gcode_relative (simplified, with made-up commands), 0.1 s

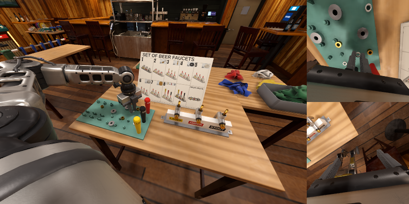R 377 -281 311, 0 0 -100, 0 -100 0, 110. L 368 364 48, 0 0 -100, 98 -20 0, 14. Base. Head 34 42. Camera 109 47 460, 61 42 -67, 57 -82 0

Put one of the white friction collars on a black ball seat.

T2 G91 G1 X2.0 Y-3.6 Z21.5 A0.0 B0.0 C0.0 S0.0
